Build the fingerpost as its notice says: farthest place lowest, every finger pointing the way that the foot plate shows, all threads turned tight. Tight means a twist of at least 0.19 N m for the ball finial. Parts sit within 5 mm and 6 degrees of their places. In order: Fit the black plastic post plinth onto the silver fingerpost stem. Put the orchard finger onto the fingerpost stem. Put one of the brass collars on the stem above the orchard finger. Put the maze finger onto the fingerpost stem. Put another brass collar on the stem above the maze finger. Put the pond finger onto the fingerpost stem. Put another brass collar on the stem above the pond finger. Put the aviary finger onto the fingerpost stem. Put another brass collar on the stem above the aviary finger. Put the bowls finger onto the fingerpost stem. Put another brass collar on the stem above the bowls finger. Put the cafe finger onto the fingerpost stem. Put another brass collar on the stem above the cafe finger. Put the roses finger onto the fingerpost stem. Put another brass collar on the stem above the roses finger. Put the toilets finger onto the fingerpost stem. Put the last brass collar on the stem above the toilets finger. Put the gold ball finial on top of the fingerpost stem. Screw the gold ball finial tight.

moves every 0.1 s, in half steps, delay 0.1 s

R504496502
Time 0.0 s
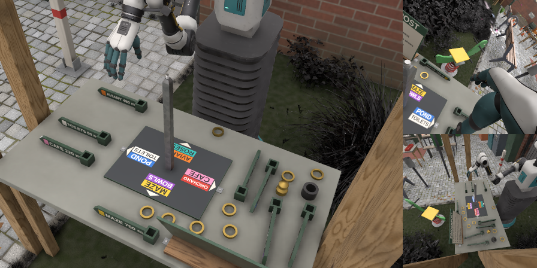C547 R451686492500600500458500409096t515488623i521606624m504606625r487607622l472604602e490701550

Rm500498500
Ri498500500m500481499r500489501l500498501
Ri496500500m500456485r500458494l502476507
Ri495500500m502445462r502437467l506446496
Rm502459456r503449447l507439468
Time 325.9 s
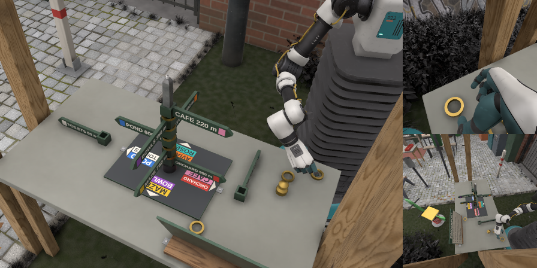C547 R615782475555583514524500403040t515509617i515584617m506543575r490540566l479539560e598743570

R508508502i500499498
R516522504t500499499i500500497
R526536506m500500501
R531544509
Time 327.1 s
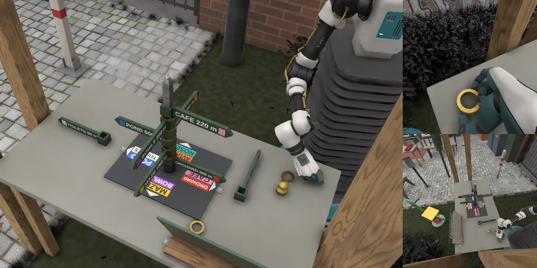C547 R624798477554583513524500403038t515510614i515583615m506543575r490540566l479539560e611749571

R502506501t501505493i501495493
R502510501
Rt500505494i501495494
Rt500504497i500495498
Rt500505499
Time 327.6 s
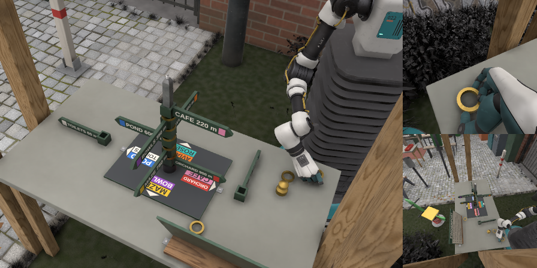C547 R624799477554583514524501403029t516516607i516577608m506543575r490540566l479539560e611749570

Rt500502500i500499500
Rt500503500i501497499m500500499r500500499l500500499
Rt500507499i501493498m500500497r500500497l500500497
Rt500510498i501490497l501500497
Rm500500497r500500497
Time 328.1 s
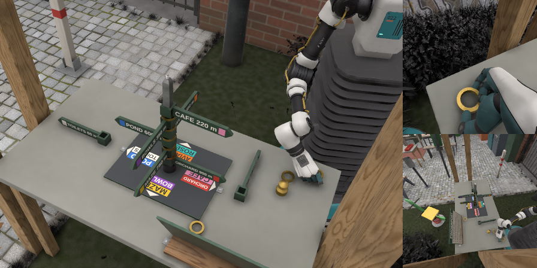C547 R624799477554583513524501403027t516518607i516576607m506543572r490540563l479539557e611749571

Rt501510497i501490497m500500497r500500497l501501498
R502482501m500500497r500500497l501500498
R500454500m500500497r500500497l500500498
R491426496500506500500m500500497r500500497l500500498
R476410490500514500500
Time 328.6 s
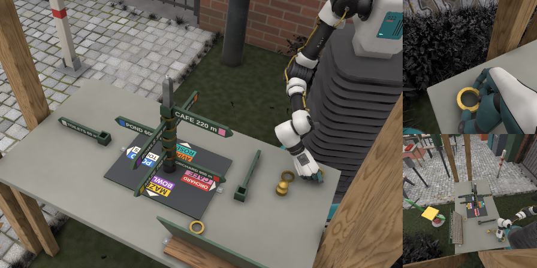C547 R624794477554583513523500403026t517519607i516577607m506543568r490540560l479540554e609748572

R458406486499524502500t500509498m500500497r500501497l500501498
R444406479501532503500
R436408475501538503500i502489497m501500497l500501498
R433410473501538503500m500501498r499501499
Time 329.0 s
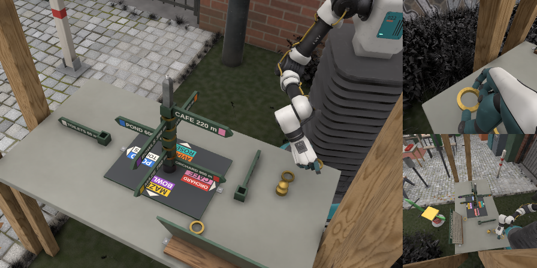C547 R615776473554584503505501400027t516518607i516576607m506543565r491541557l479541552e598743575

R431412472500540504500
R431412472502540505500
R431412472503540504500m500501499r500502499l500501500
R430414474503538504500
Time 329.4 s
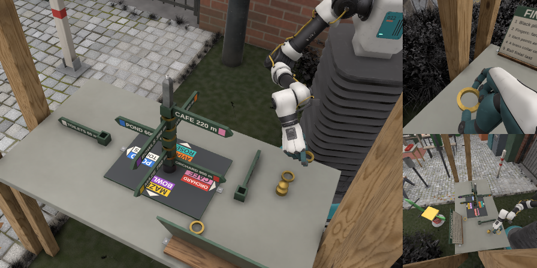C547 R600758467551586489477501403027t516518607i517576607m506544563r490541556l478541551e586736574

R430414474501538503500
R430412474501538503500
R430412474503536504500
R431414477503534504500
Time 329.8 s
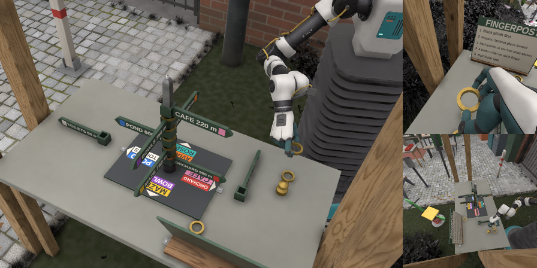C547 R585741461545586478452502412027t516518607i517576607m506545562r490543556l478542551e578728569

R431412477503534504500
R428412478501534503500
R429412480501532503500
R428412482501532503500
